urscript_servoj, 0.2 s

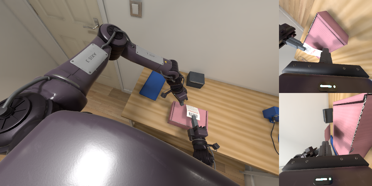R joints 19 56 -93 105 60 -6 -43, 442 -161 138, 93 34 -16, -17 -2 -99, 0. L joints 88 13 -121 78 -31 18 117, 502 -73 138, -5 -51 -86, 70 60 -39, 0. Torso joints 802. Head 27 58. Camera 116 30 748, 46 24 -85, 46 -89 0
servoj([0.3302, 0.9765, -1.6315, 1.8277, 1.0402, -0.1038, -0.7517]) # right
rq_move(255) # right
servoj([1.5343, 0.2256, -2.1097, 1.3582, -0.5386, 0.3162, 2.0393]) # left
rq_move(255) # left
set_torso([0.802])
set_head([0.4788, 1.0162])

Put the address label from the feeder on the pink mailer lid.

servoj([0.3187, 0.9762, -1.6352, 1.8295, 1.0532, -0.0950, -0.7582]) # right
servoj([1.5335, 0.2243, -2.1100, 1.3556, -0.5387, 0.3174, 2.0389]) # left
rq_move(254) # left
